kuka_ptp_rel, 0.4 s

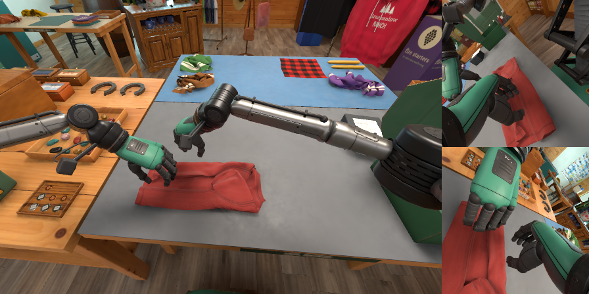R joints 80 14 -83 89 64 -57 10, 491 132 101, 7 -4 -100, 43 90 -1, 36, tips 14 22 124, 21 72 126, 4 72 125, -13 73 122, -28 74 110. L joints 82 77 -90 114 116 -57 -65, 391 210 83, 1 -3 -100, 0 100 -3, 36, tips 15 -21 124, 21 -72 125, 4 -73 125, -13 -73 122, -28 -75 109. Torso joints 252. Base. Head 6 40. Camera 134 8 505, 68 7 -73, 10 -100 -1

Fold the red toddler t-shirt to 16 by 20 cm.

R: PTP_REL {A1 -0.48, A2 -10.55, A3 -1.45, A4 -12.67, A5 5.38, A6 3.42, A7 -12.41}
R: GRIP(35.5)
L: PTP_REL {A1 -1.56, A2 3.80, A3 0.02, A4 0.04, A5 1.60, A6 -0.61, A7 -4.63}
L: GRIP(36.2)
